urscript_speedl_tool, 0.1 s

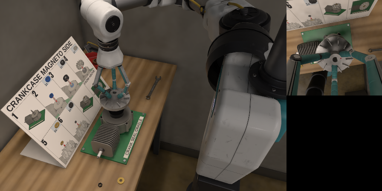R -101 625 627, 0 100 1, 84 -1 54, 25, tips 0 -17 198, 18 11 199, -16 10 199. Base. Camera 815, 0 71 70, 100 0 0

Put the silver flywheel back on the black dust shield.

speedl(in_tool([0.005, 0.006, 0.027, 0.00, 0.00, 0.00]), a=5)
rq_move(239)
set_thumb([0.000, 0.000, 0.000])
set_index([0.000, 0.000, 0.000])
set_middle([0.000, 0.000, 0.000])
set_base([0.000, 0.000, 0.00])
